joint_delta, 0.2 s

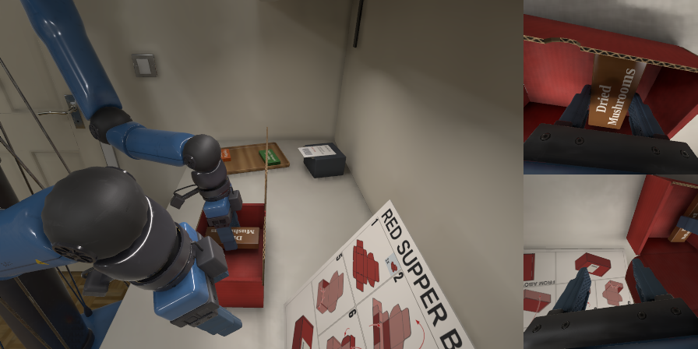R joints 16 17 101 24 -103 -29, 577 -265 172, 33 32 -89, -40 90 17, 64. L joints -28 17 81 -7 -88 32, 534 -2 43, 21 1 -98, -7 100 0, 56. Torso joints 803. Base. Camera 657 -509 518, -9 86 -51, 100 10 -1

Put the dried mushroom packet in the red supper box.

L500499464500538504498 B500500500
